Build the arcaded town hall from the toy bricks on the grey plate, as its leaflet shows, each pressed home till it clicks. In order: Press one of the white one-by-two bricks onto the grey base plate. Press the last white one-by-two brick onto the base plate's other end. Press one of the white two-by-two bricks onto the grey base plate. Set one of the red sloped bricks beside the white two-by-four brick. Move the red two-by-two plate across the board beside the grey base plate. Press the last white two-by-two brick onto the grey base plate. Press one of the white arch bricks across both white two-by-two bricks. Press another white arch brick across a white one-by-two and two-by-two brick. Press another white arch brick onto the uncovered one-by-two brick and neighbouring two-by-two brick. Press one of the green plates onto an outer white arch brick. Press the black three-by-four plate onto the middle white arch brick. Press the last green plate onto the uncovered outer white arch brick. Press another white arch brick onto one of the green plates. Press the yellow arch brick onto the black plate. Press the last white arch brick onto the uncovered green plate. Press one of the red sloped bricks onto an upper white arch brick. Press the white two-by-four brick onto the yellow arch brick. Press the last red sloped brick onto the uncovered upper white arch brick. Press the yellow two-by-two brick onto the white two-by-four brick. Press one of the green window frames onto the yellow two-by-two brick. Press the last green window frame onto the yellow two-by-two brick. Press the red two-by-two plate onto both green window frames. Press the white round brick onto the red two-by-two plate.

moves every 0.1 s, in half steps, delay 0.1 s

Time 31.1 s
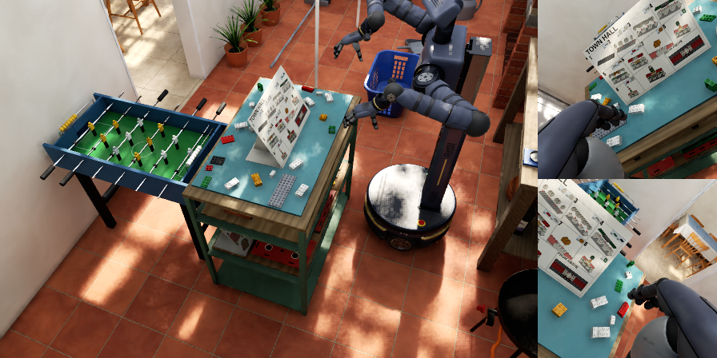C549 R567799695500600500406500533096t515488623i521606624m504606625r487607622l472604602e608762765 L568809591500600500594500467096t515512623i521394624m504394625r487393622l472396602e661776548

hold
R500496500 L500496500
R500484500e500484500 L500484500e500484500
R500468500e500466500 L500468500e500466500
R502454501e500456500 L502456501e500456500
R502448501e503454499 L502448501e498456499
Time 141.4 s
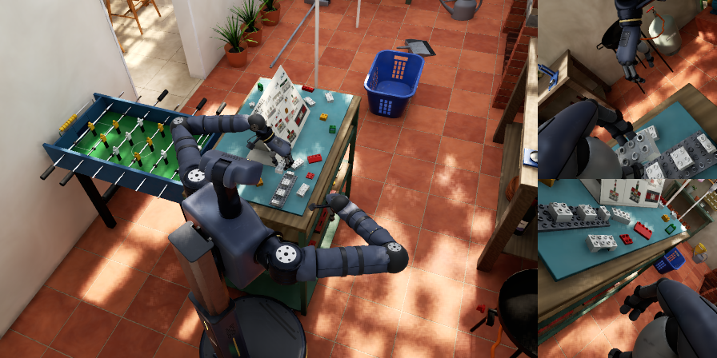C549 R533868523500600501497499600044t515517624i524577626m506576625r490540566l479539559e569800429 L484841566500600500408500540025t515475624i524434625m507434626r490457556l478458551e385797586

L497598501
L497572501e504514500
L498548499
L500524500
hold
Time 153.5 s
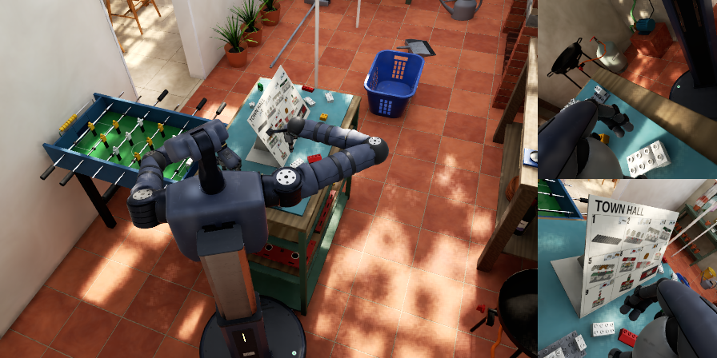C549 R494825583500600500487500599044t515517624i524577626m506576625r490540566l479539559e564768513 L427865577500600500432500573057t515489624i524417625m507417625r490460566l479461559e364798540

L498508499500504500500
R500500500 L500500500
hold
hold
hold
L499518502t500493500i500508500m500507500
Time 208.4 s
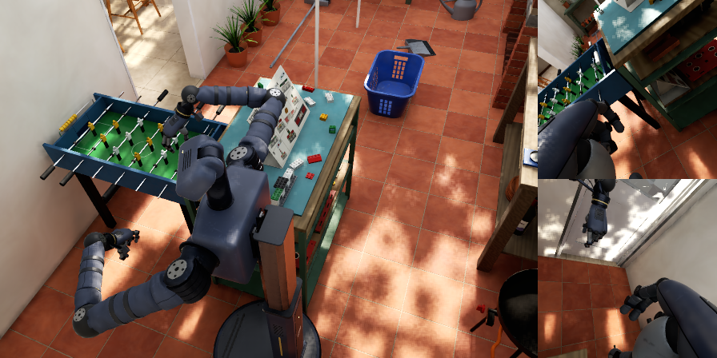C549 R386799562500600500414500448044t515517624i524577626m506576625r490540566l479539559e480766585 L339856480500600500465500406035t515488611i515419612m506457574r490460566l479461559e342797385

R499500502 B439498525
L500500500 B444499523
B450499519
B459499516
R496502503 L496502503 B470499513
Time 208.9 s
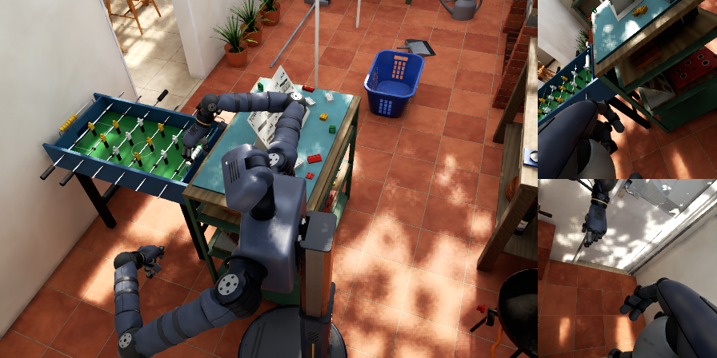C549 R406799547500600500419500441044t515517624i524577626m506576625r490540566l479539559e499766578 L366855461499600500474500403035t515488611i515419612m506457574r490460566l479461559e379797366

B484500506
B494500502
B497500505
B494500513
B489499522
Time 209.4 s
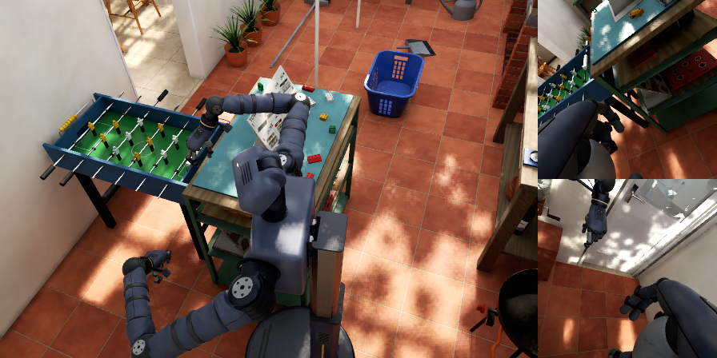C549 R409800544500600500421500439044t515517624i524577626m506576625r490540566l479539559e503766576 L371856457500600500476500403035t515488611i515419612m506457574r490460566l479461559e390797361

R508496493 B484499529
B480499534
B476499540
B473499547
R497500501 L500500500 B469498553
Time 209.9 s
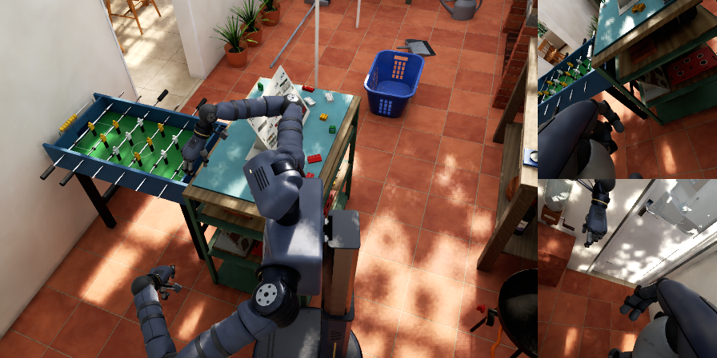C549 R407799530500600500430500429044t515517624i524577626m506576625r490540566l479539559e496766575 L381856439500600500489500401035t515488611i515419612m506457574r490460566l479461559e408797348

B466498559
L504498495 B464498563
R505498498 L504498497 B462497566
B459497571
B457497574
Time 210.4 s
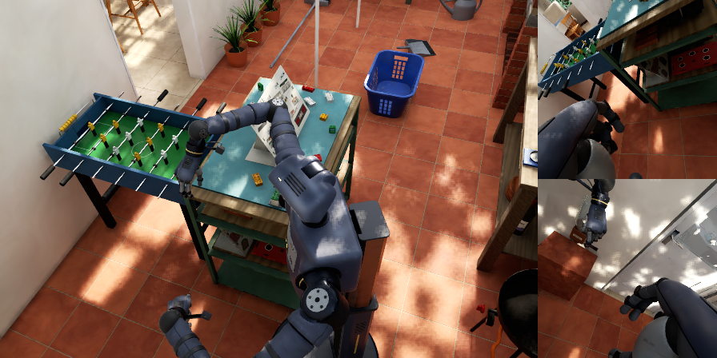C549 R406799504500600500449500414044t515517624i524577626m506576625r490540566l479539559e482767570 L403856409500600500514500401035t515488611i515419612m506457574r490460566l479461559e450797328

R502500501 B456497577
B455496580
B454496581
B453496581
B453496580
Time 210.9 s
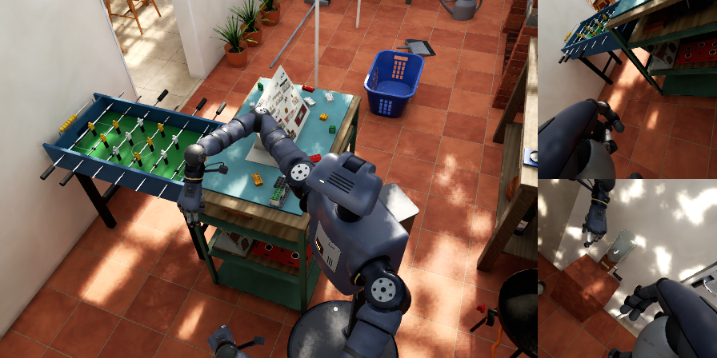C549 R414799473500600500478500403044t515517624i524577626m506576625r490540566l479539559e467767559 L440856382500600500543500410035t515488611i515419612m506457574r490460566l479461559e509797319

B454496580
B455496579
B455496577
B457496574
B459497571
